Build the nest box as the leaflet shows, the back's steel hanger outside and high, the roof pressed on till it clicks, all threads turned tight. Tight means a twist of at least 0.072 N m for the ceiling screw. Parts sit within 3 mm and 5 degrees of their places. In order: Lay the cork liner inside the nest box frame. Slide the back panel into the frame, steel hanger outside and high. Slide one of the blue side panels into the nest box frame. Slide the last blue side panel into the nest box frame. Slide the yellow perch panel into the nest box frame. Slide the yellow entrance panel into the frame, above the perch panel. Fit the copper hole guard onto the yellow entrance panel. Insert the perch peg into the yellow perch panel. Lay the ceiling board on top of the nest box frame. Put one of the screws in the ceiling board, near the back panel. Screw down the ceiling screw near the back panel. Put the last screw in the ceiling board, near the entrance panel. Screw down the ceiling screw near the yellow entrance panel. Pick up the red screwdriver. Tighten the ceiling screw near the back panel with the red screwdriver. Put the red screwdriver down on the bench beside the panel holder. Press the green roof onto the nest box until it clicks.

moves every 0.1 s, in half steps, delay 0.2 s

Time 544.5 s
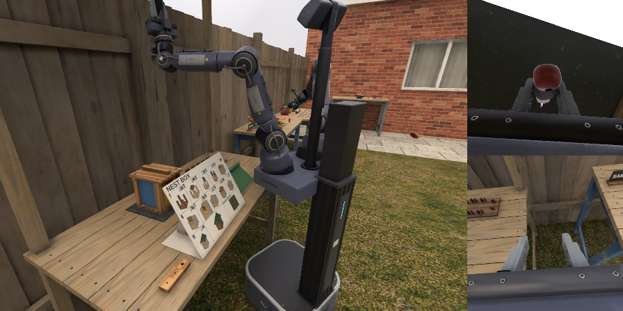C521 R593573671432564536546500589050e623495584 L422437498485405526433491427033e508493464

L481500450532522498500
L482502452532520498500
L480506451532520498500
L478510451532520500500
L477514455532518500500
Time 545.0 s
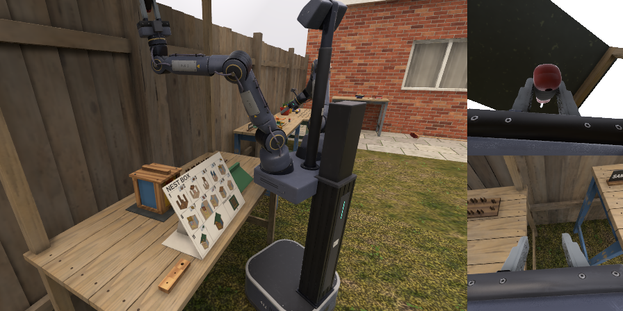C521 R593573671432564536546500589050e623495584 L417437485485401498419513442033e500497461

L475518454532518498500
L473524453534520500500
L473528455534518500500
L470532457534518500500
L471534459534518500500
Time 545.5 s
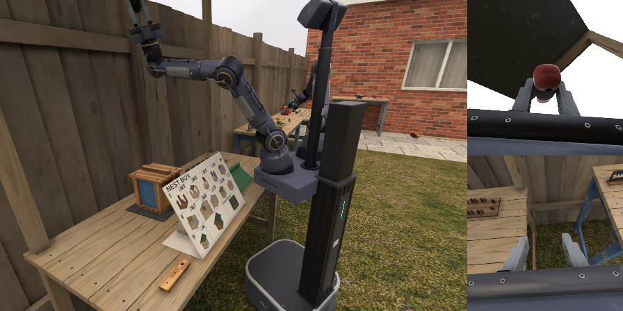C521 R593573671432564536546500589050e623495584 L409442473483406471411527465033e493502460

L471540461534516500500
L470544463534516500500
L469550465534514500500
L469554467535514501500
L468558470537514504500
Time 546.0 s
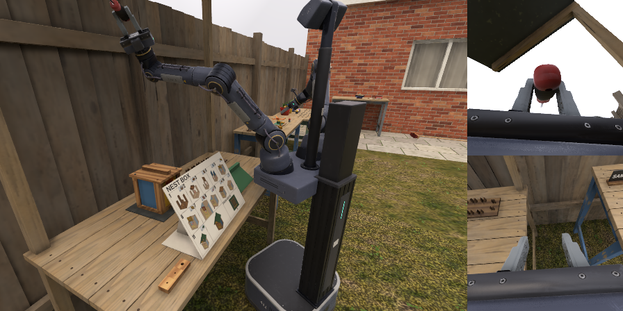C521 R593573671432564536546500589050e623495584 L400454462476419446407534490033e485508460

L466560474535512503500e465536503
L467564479535512501500e468536502
L471568480535512501500
L471572484535510501500
L470576488535508501500
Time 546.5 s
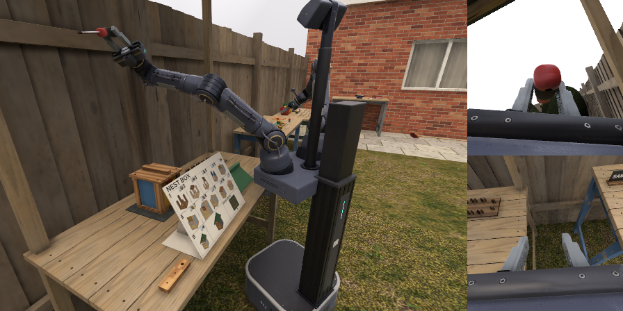C521 R593573671432564536546500589050e623495584 L390471455469442425406532514033e476517461

L470580494537508502500
L473584498537508502500
L476586503538506500500
L477586507538504500500
L479592512538502500500
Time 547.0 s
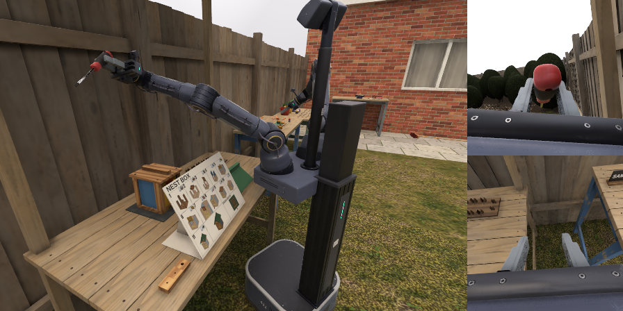C521 R593573671432564536546500589050e623495584 L382494453464470412407523530033e469525464

L482596517539502498500
L487594521537502497500
L489596526537500497500
L491598533537498497500
L494598538537496495500
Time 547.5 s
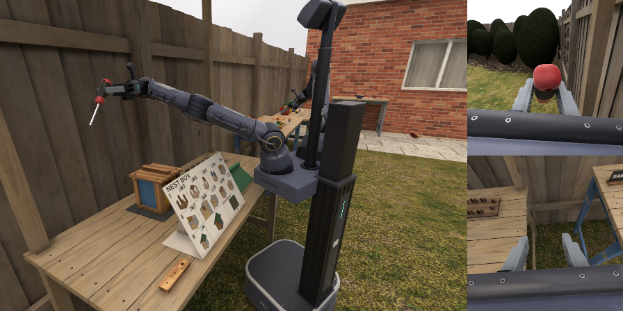C521 R593573671432564536546500589050e623495584 L376521458461505408408511539033e463534469

L499602542538496493500
L504600546535496495500e482542528
L510600554536494493500e485544533
L513600557537492491500
L515594557535490490500
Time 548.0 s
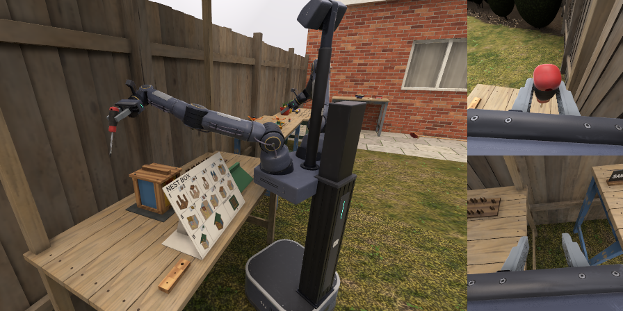C521 R593573671432564536546500589050e623495584 L374549470466538414407502538033e458545477

L518588554530490491500
L515566545523494493500
L512544529516496495500
L508522515509498497500
L505506504
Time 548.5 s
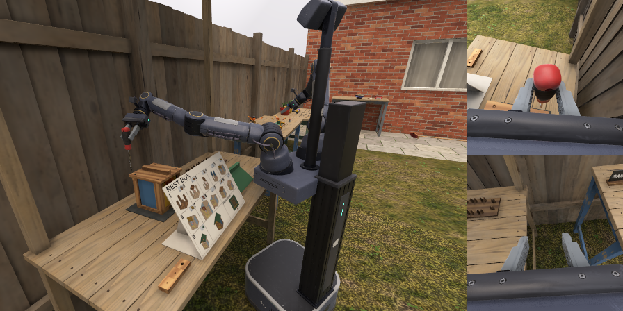C521 R593573671432564536546500589050e623495584 L378572484476563426405500531033e455554485

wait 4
L503496499
hold
L503496499
hold
hold
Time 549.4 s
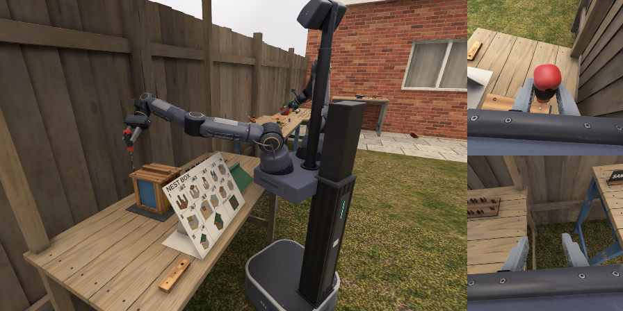C521 R593573671432564536546500589050e623495584 L378574486477565428405500530033e455555486

hold
L506504502
L508510502499498502500
L506512500
L503510499500500500500
L503510499
L503510499
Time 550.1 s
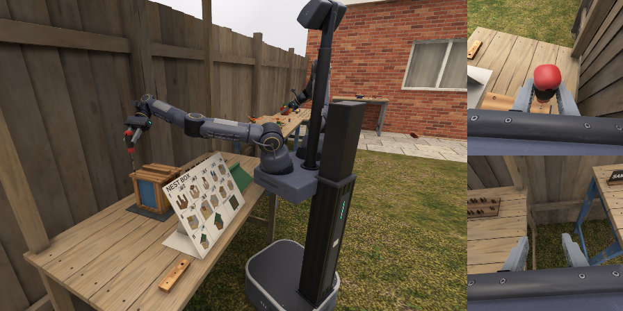C521 R593573671432564536546500589050e623495584 L379576486477565427404499529033e455556485

hold
hold
hold
L502502501502508501500
L500502500502518501500
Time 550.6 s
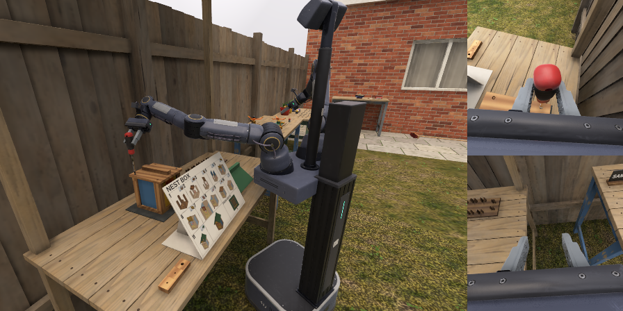C521 R593573671432564536546500589050e623495584 L379578486477564427404499529033e455557485

L501502498503524499500
L500504500503530499500
L500504500502534501500
L500504500503534499500
L498504499503534499500
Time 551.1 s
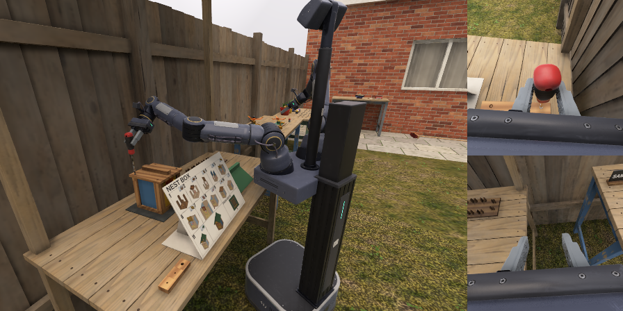C521 R593573671432564536546500589050e623495584 L379578486463564433412499548033e455558474

L499504502501536498500e512514445
L499504502501536498500
L500504500503534499500
L500504500503534499500
L502504501503536499500
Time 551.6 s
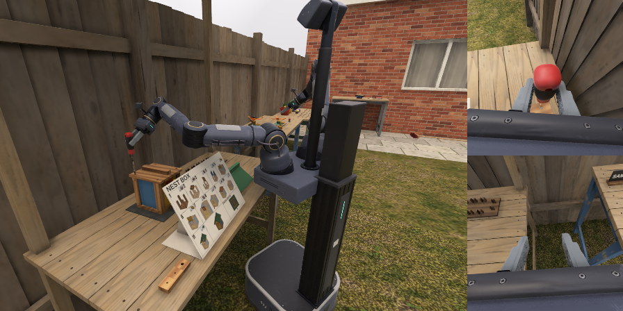C521 R593573671432564536546500589050e623495584 L378578486443564448432500574033e458559459

L502504501501536498500
L501504503501534498500
L502504501501532498500
L502502501501530498500
L502502501501524498500
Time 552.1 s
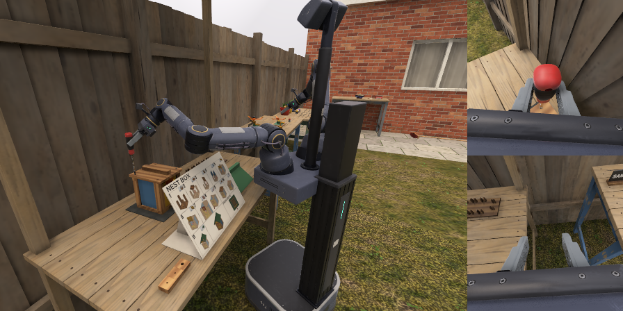C521 R593573671432564536546500589050e623495584 L378578487430564469459500591033e463561445

L502502501501516498500
L502502501501510498500
hold
hold
L503502499503508499500
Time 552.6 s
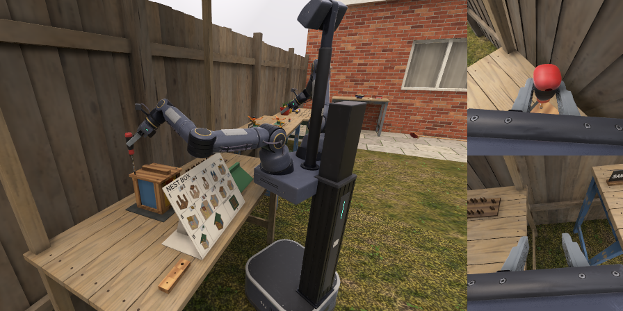C521 R593573671432564536546500589050e623495584 L378578487426564481475500597033e467562439

L503502499503518499500
L502502501501526498500
L504502501501532498500
L504502501501534498500e520520471
L504502501501536498500
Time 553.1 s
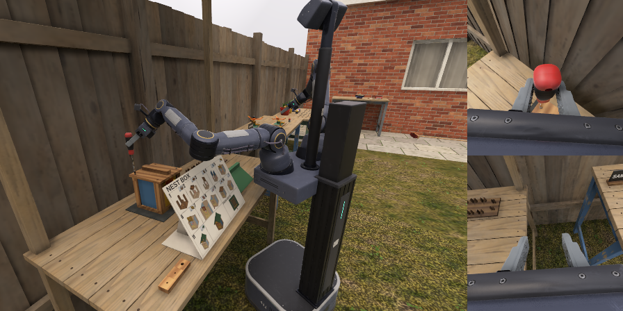C521 R593573671432564536546500589050e623495584 L378578487424564492489500599033e470563435

L504500501501536498500
L504500501501534498500
L504500501501528498500
L504500501501520498500
hold
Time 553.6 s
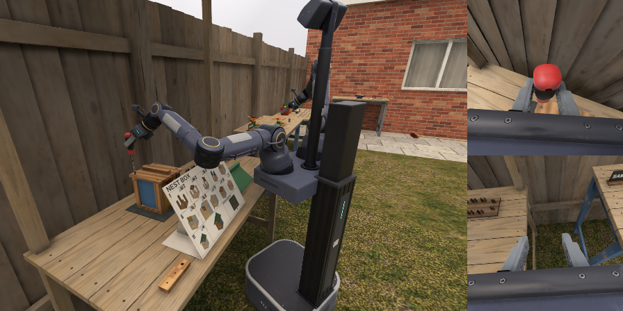C521 R593573671432564536546500589050e623495584 L378578487425564516520499598033e475567428

hold
hold
L504500499501512498500
L504500501501520498500
L504502499501528498500
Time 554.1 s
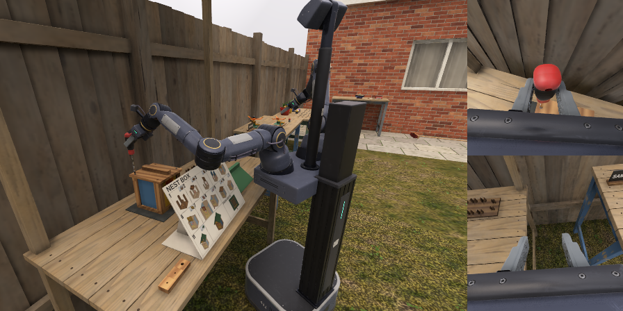C521 R593573671432564536546500589050e623495584 L378578488426564520526500597033e476568427

L504500501499534497500
L504502501499536497500e496524505
L504502501499538497500
L504500501498538499500
L506500502500536500500
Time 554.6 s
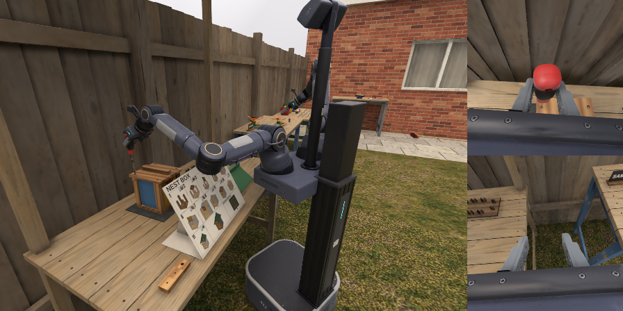C521 R593573671432564536546500589050e623495584 L378578488434564539551499586033e476572426

L506500500500528500500
L504500499498520499500
L504500501499514497500
hold
hold
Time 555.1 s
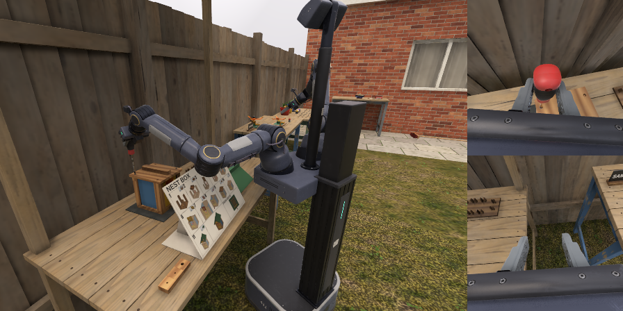C521 R593573671432564536546500589050e623494584 L378578488445564554570499572033e475575428

L504490499
L504480499498502499500
L504476499498498499500
L504476499499492502500
L503490497499480502500
L501496498500472500500
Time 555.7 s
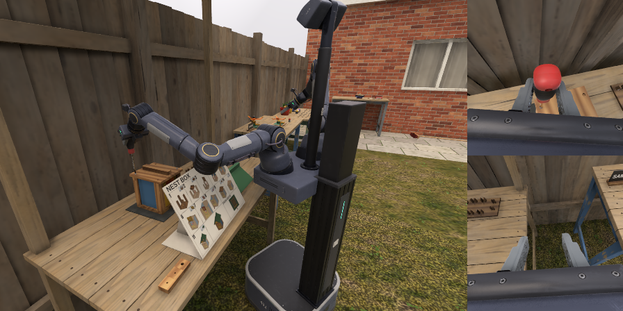C521 R593573671432564536546500589050e623494584 L378576488446565554570499571033e474573429

L501498498500468500500
L501498498500464500500
L503498497500462500500
L503496497500464500500e499484502
L503496499502464501500
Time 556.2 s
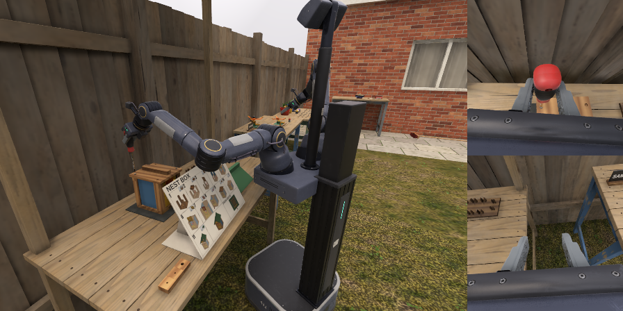C521 R593573671432564536546500589050e623494584 L378575488434565538549499587033e476569426

L503498499500462500500
L503496497499462502500
L501498496500462500500
L503498499500464500500
L503498499500462500500e477488531
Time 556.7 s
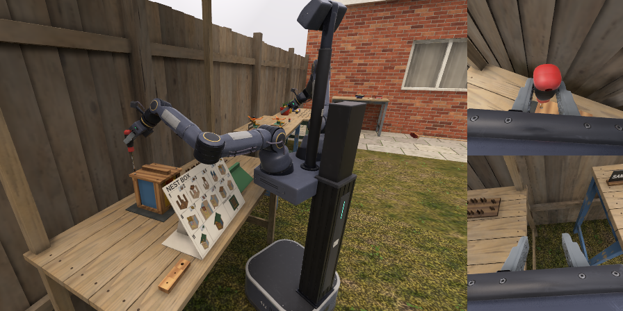C521 R593572671432564536546500589050e623495583 L378575487425565512515500599033e475563428

L503496497500462500500
L503498497500462500500
L503498497500464500500
L503498499500464500500
L503496499500464500500
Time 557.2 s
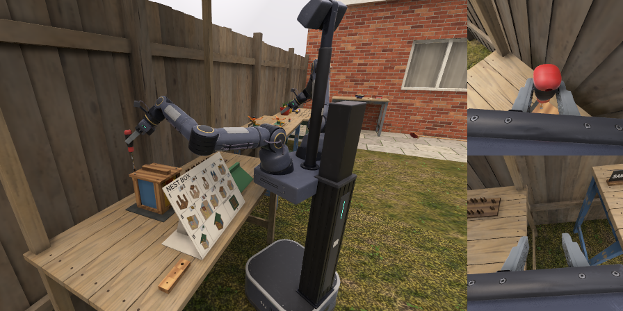C521 R593573671432564536546500589050e623495584 L378575487425565485480500598033e469558437

L505496497500462500500
L505498497500462500500
L503498499500462500500
L503498499500464500500
L505498497500464500500
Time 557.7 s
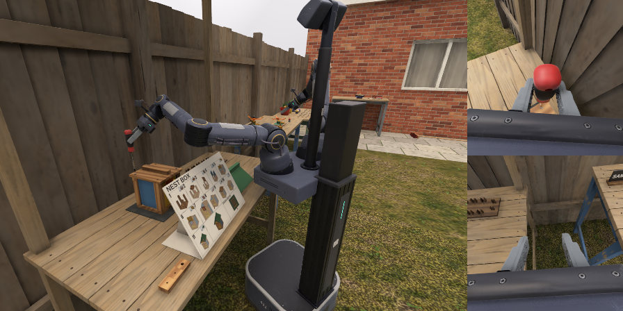C521 R593573671432564536546500589050e623495584 L378575486435565460447499585033e462555449

L505498497499464502500
L504498499499464502500
L503498499500462500500
L503498497500462500500
L505498497500464500500
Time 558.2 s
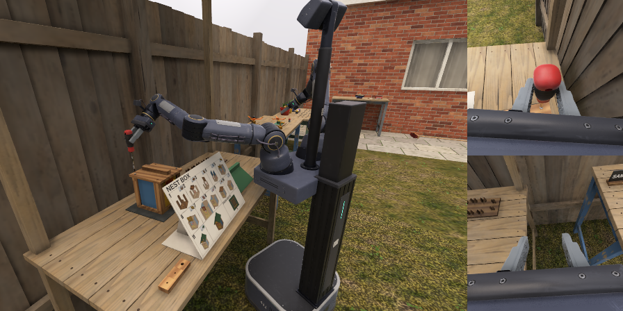C521 R593573671432564536546500589050e623495584 L378575486453565440421499561033e457554465

L504496499500468500500
L504496499500476500500
L503498499499484502500
L503498499499492502500
hold
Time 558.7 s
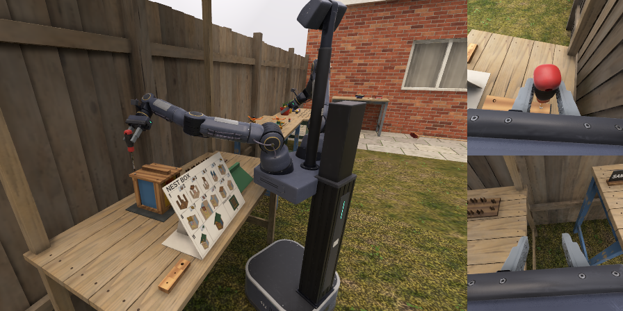C521 R593573671432564536546500589050e623495584 L379575486474565428406500534033e455553482

hold
L503504499
L503508499501500498500
L503510499
L503508499
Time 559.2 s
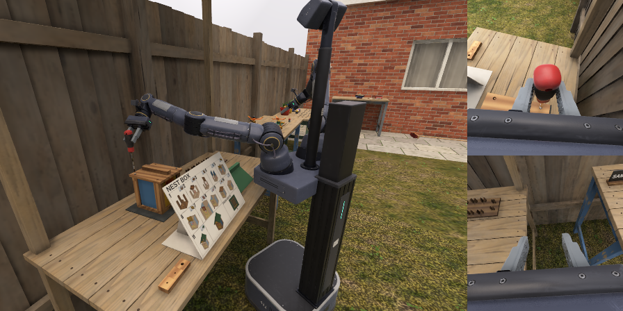C521 R593573671432564536546500589050e623495584 L379576486477565427405499530033e455554484

L503508499
L503506499
L503504499
hold
hold
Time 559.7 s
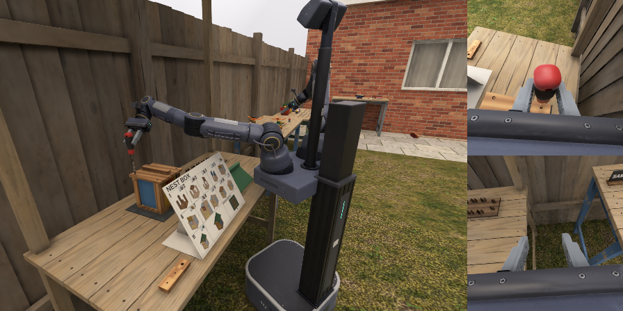C521 R593573671432564536546500589050e623495584 L379578486477565427405500530033e455555484

L503502499500508500500
L501504498500516500500
L501504496503524499500e500512449
L499504497501530498500
L499504497501534498500
L501504498501536498500
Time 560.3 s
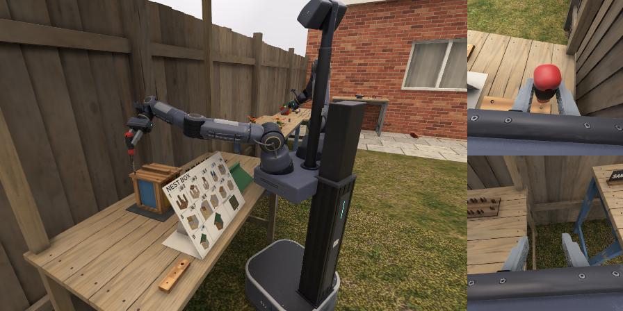C521 R593573671432564536546500589050e623495584 L379578486469564430408499540033e455556477

L501504498500536500500
L500502500500534500500
L500502500501534498500
L500502500501536498500
L502502501500536500500
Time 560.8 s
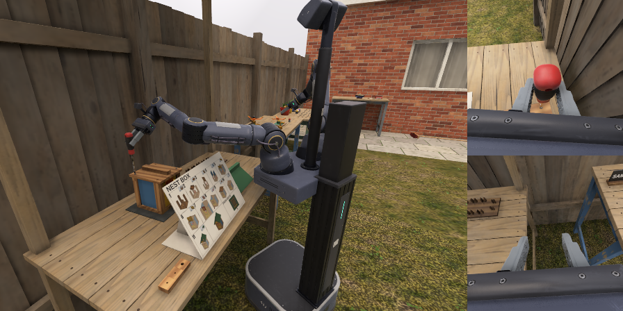C521 R593573671432564536546500589050e623495584 L378578486448564444427499568033e458556460

L502502501498538499500
L500502500499538497500
L500502500499536497500
L502502501499530497500
L502500501498522499500
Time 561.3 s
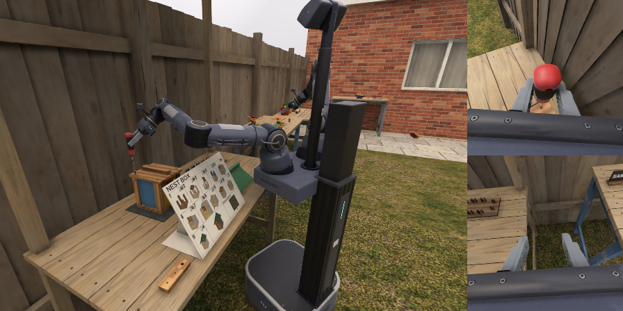C521 R593573671432564536546500589050e623495584 L378578486433564463450499587033e463557447

hold
L502500501499508497500
hold
hold
L503502499498498499500
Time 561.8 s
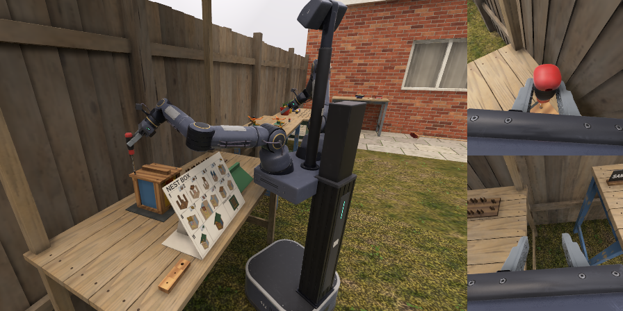C521 R593573671432564536546500589050e623495584 L378578487429564472462499593033e466557442

L503500499498492499500
L503490497501492498500
L501478496
L503466499
L504460501
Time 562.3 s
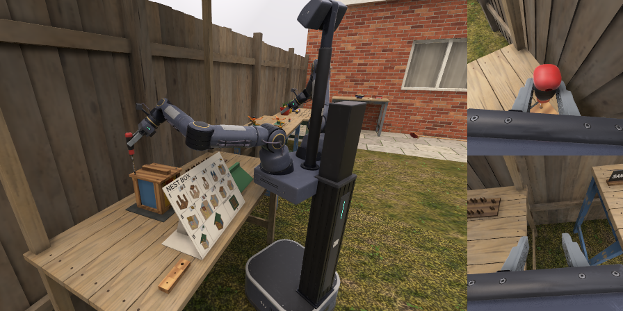C521 R593573671432564536546500589050e623495584 L378578487430564469459499591033e465556444

L503456499500498500500
L503458499e499486510
L503476499
L503490499499500502500
hold
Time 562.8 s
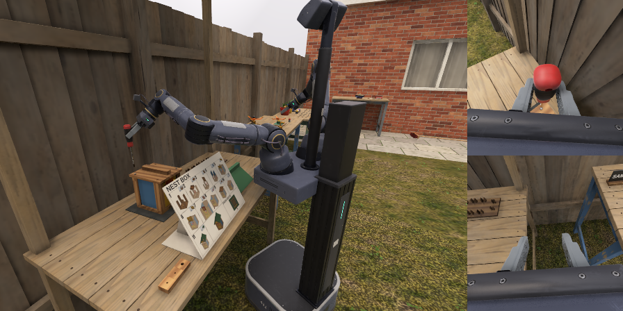C521 R593573671432564536546500589050e623495584 L378568487431565468458500591033e465551446

L503498499
hold
hold
B500502502
B500509509
B500520519
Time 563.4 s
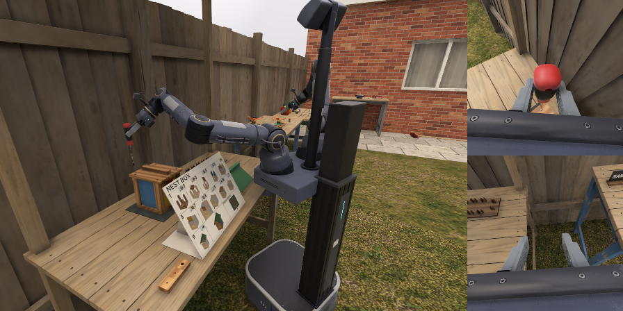C521 R593573671432564536546500589050e623495584 L378567486431565468458500591033e465551446

B500531529
B500540538
B499548546
B499554552
B498559557
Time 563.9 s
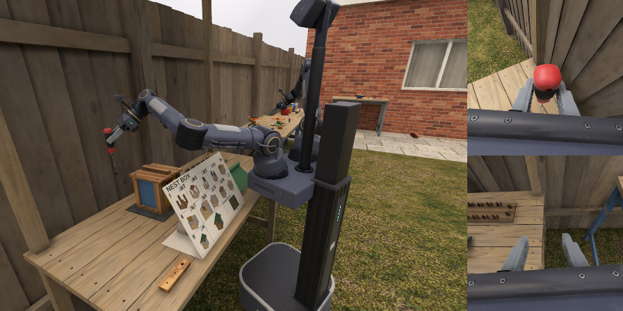C521 R563573661429564528537500593050e606495578 L369567455434565461449500586033e460551428

B498563561
B497565564
B497565563
B498564561
B498562560
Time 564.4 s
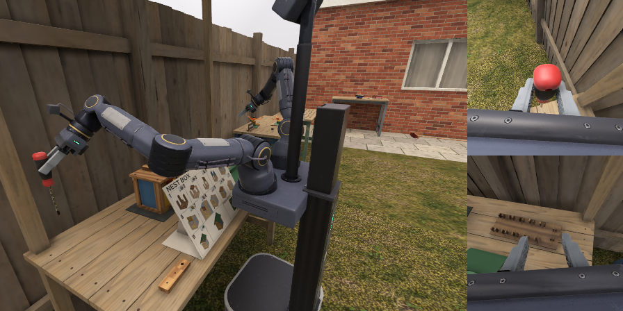C521 R502573628424564511514500599050e564495558 L360567383445565447431500572033e456551378

B498558557
B499551549
B499543541
B499534534
B500524524
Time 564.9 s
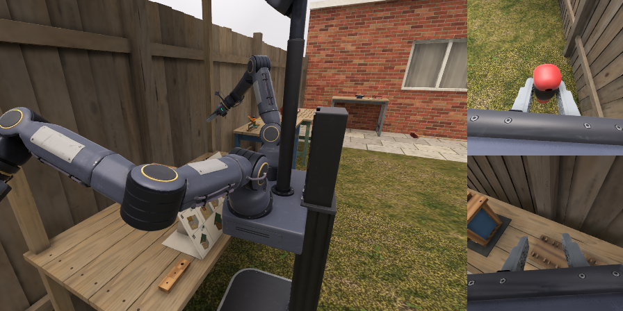C521 R455572586424564495494500600050e528495530 L367567316457565437417500556033e462551331

B501514514
hold
hold
hold
hold
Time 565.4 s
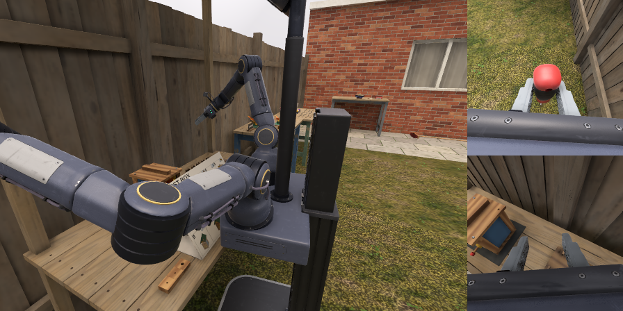C521 R442573572424564490487500599050e516495518 L372567297461565434414500550033e466551314

hold
hold
hold
L504506514497506495500
L503514528495514488500
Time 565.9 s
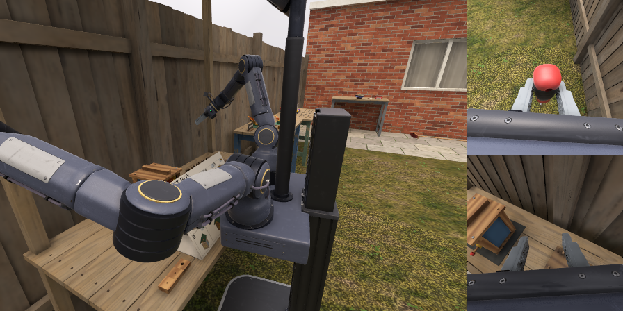C521 R442573572424564490487500599050e517495518 L372567297461565434414500550033e466551314

L504522539493520483500
L505528550492524480500
L505532554492524479500
L505532556493526477500
L505530554491526476500
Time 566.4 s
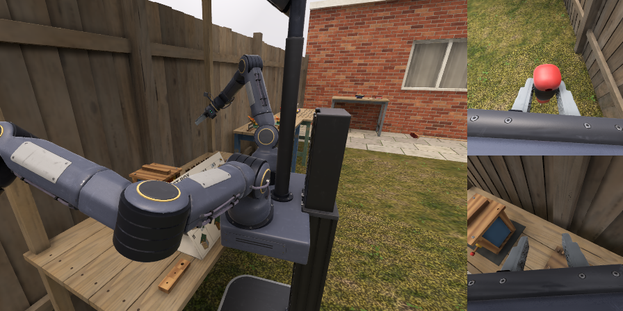C521 R442573572424564490487500599050e517495518 L372573307460566437424515563033e466551314

L505532554491526476500
L505532554493526477500e482508509
L505532556493528477500e480508510
L505534556491528476500e480508510
L505532554490526478500
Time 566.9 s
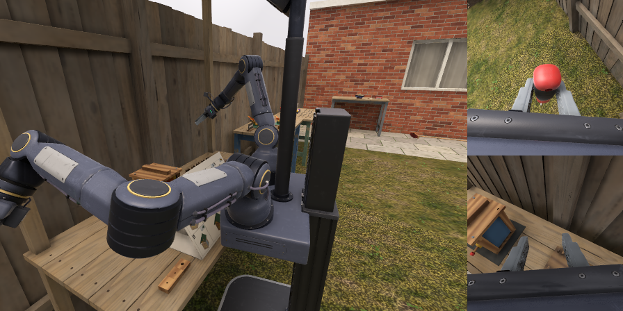C521 R442573572424564490487500599050e517495518 L373583322461571442448535578033e463552316

L505534554491526476500
L505532556493526477500
L505530554493526477500
L506530552491526476500
L505532554490528478500
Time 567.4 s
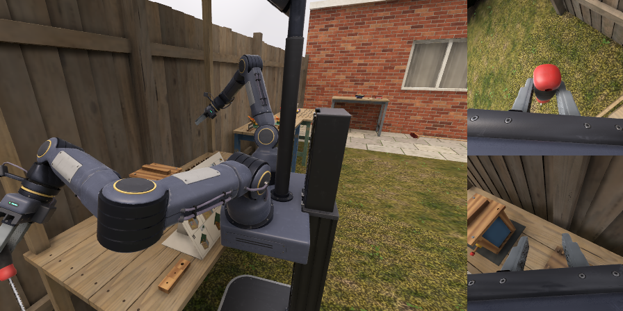C521 R442573572424564490487500599050e517495518 L373592338463575445478550584033e457553320

L505532554492528479500e472514520
L505532554493526477500e469516524
L505532554491526476500e468510527
L505532554491526476500e467510529
L508532553491526476500e470514528
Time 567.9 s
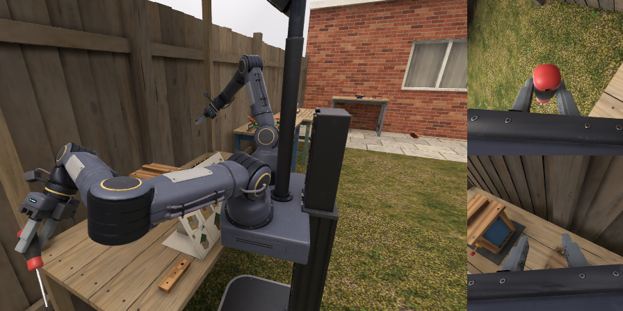C521 R442573572424564490487500599050e517495518 L374602353466579448513558580033e449555325

L506532552491526476500
L506532552492526479500
L505532554493526477500
L507532555491526476500e469490544
L507532555491528476500e471488545
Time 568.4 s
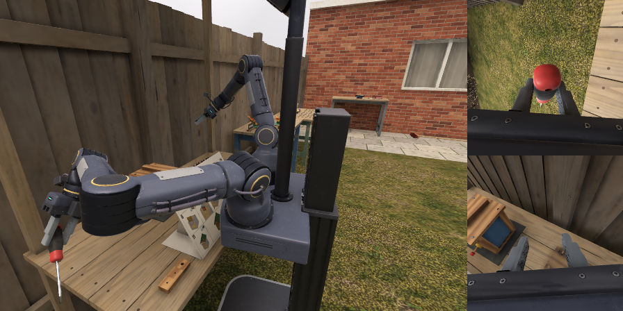C521 R442573572424564490487500599050e517495518 L375611367471581450545558568033e440558334

L506530552492528479500e471506543
L506532552493526477500
L506532552491526476500
L506530552490526478500
L506530552490526478500
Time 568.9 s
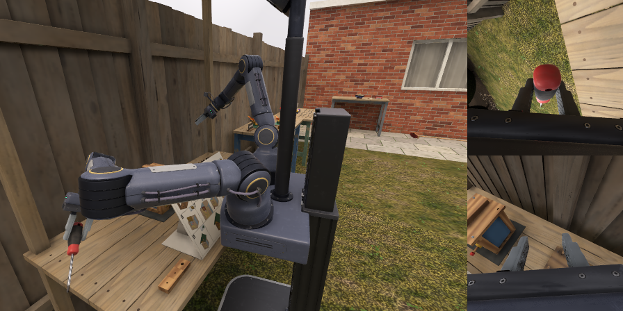C521 R442573572424564490487500599050e517495518 L376621382477583450573549548033e432559346

L506532552491526476500
L506532552493526477500
L506530552492528479500e481506557
L506530552490528478500e481506563
L506530552491526476500e483516564
